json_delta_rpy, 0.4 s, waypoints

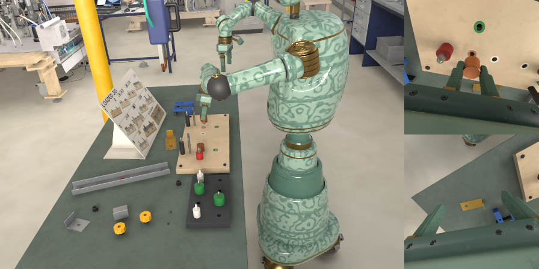R 337 -282 1078, 1 0 -100, 26 97 0, 110. L 448 21 949, 20 0 -98, 0 100 0, 31. Base. Camera 306 1462 1693, 9 -86 -50, -99 -6 -8

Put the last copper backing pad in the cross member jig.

{"right": {"position": {"x": -0.3, "y": 0.9, "z": 0.6}}, "left": {"position": {"x": 1.0, "y": -0.5, "z": -5.2}, "rotation": {"roll": -0.4, "pitch": -0.2, "yaw": -0.3}, "grip": 0.01}, "base": {"forward": 0.2, "left": 0.2, "turn_left": 0.0}}
